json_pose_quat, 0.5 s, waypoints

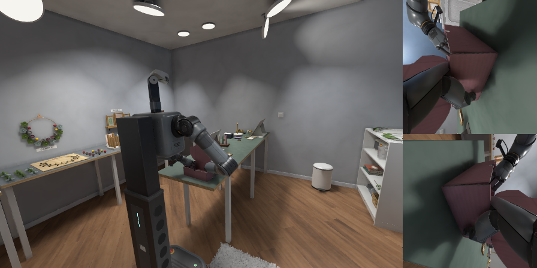R 501 -91 29, 69 -5 -73, 6 100 -1, 3, tips 17 33 123, 24 53 124, 6 52 124, -13 53 120. L 515 145 35, 73 -2 -69, 4 100 2, 6, tips 18 -37 121, 25 -59 122, 6 -60 122, -14 -60 120. Base. Camera -655 -731 649, 82 53 -20, 53 -84 -4
{"right": {"position": [0.501, -0.091, 0.029], "rotation": [0.370, 0.024, 0.929, -0.016], "gripper": 0.003, "thumb": [0.017, 0.033, 0.123], "index": [0.024, 0.053, 0.124], "middle": [0.006, 0.052, 0.124], "ring": [-0.013, 0.053, 0.120]}, "left": {"position": [0.515, 0.145, 0.035], "rotation": [0.395, 0.024, 0.918, 0.001], "gripper": 0.006, "thumb": [0.018, -0.037, 0.121], "index": [0.025, -0.059, 0.122], "middle": [0.006, -0.060, 0.122], "ring": [-0.014, -0.060, 0.120]}, "base": [0.000, 0.000, 0.000]}

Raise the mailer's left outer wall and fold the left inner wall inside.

{"right": {"position": [0.502, -0.089, 0.027], "rotation": [0.373, 0.022, 0.928, -0.010], "gripper": 0.000, "thumb": [0.022, 0.064, 0.110], "index": [0.023, 0.043, 0.120], "middle": [0.006, 0.039, 0.116], "ring": [-0.013, 0.049, 0.120]}, "left": {"position": [0.512, 0.151, 0.020], "rotation": [0.422, 0.049, 0.905, 0.029], "gripper": 0.012, "thumb": [0.017, -0.034, 0.122], "index": [0.025, -0.062, 0.122], "middle": [0.006, -0.063, 0.122], "ring": [-0.014, -0.064, 0.120]}, "base": [0.000, 0.000, -0.001]}
